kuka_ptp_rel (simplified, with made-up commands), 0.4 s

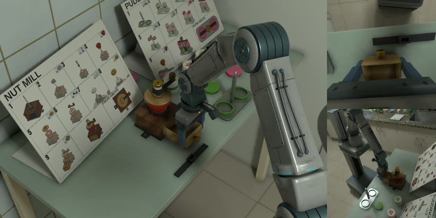R joints 24 43 9 101 -11 37 -18, 555 -156 41, -1 0 -100, -16 99 0, 86. Torso joints 545. Camera -113 550 1095, 54 -47 -70, -67 -74 -1

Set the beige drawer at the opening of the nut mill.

PTP_REL {A1 -0.28, A2 0.70, A3 0.04, A4 -1.33, A5 -0.01, A6 0.51, A7 -0.04}
GRIP(76.0)
